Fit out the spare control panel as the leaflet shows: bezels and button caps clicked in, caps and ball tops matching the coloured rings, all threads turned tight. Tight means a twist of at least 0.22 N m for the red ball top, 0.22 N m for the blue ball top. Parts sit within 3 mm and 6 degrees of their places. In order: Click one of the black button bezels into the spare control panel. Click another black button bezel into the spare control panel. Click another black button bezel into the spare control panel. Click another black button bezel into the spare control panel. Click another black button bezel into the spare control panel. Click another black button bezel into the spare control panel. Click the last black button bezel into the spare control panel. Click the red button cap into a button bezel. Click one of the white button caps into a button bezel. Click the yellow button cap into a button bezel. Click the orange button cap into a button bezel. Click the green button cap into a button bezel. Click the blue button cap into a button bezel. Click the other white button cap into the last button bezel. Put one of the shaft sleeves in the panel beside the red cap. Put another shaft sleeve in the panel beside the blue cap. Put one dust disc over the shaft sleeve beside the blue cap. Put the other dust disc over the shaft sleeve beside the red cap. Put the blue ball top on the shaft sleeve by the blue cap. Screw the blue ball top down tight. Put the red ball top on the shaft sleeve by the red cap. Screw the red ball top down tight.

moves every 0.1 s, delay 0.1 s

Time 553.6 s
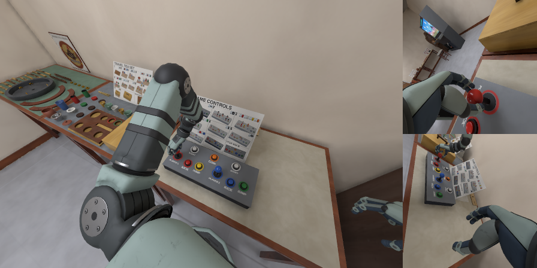C549 R601596262499600500478499597053t513506605i520572605m505572605r492534555e610558173 L464649351500600500576500565036t513485605i520436605m505436606r492466555e480543329 E536549

hold
hold
hold
L498500500
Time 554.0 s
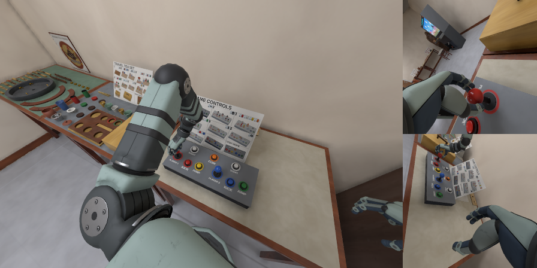C549 R601596262499600500478499597053t513506605i520572605m505572605r492534555e610558173 L464648351500600500576500565036t513485605i520436605m505436606r492466555e479543330 E536549

hold
L499500500
hold
hold
L499500499500503500500t500499500i500501500m500502500
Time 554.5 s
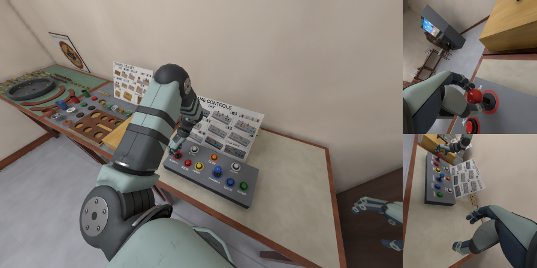C549 R601596262499600500478499597053t513506605i520572605m505572605r492534555e610558173 L464649351500600500576500565036t513485605i520436605m505436606r492466555e480543330 E536549

L499500499500507500500t500495500i500505500m500505500
L500500499501513500500i500505500m500506500
L500499500501519500500t500499500i500505500m500506500
L499499499500533500500t500501500i500505500m500501500
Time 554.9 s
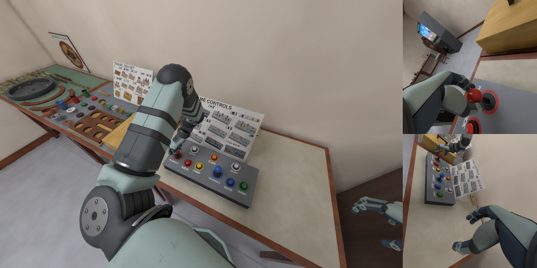C549 R601596262499600500478499597053t513506605i520572605m505572605r492534555e610558173 L464649351500600501584500554030t513483605i520440605m505440606r492466555e484541327 E536549

L499499499500547500500t499495499i500502500m500503499
L499499499500555500500t500485497i500505499m500506498r500500499
L500500499500555500500t501476493i499508497m500510496r500500497
L499500499500554500500t500475493i499511497m500511496
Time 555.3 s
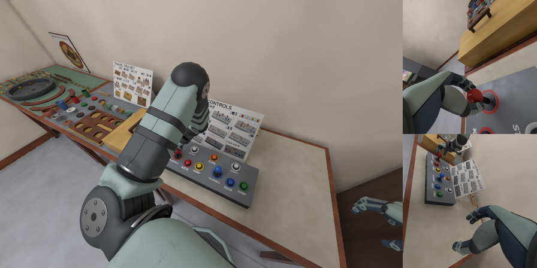C549 R601596262499600500478499597053t513506605i520572605m505572605r492534555e610558173 L464649352500600501599500489028t514482605i520442606m505441606r492466555e494538319 E536549

L498499500500555500500i498512497m500512496
L498499500500556500500r500500498
L498499500500554499500r500500498
L498499499500546499500r500500498e477496513
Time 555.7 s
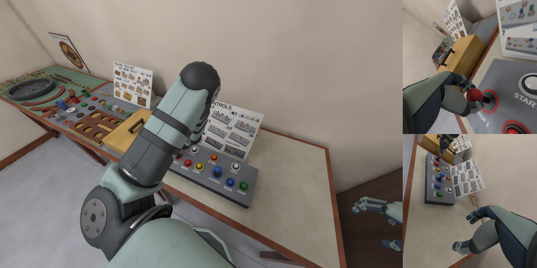C549 R601596262499600500478499597053t513506605i520572605m505572605r492534555e609558174 L464649352500600500561500421026t514481605i520442606m505442606r492466551e493536319 E536549

L498500499500536499500
L498500499500531500500m500512495r500500498
L498499500500530500500
L497499500500530500500
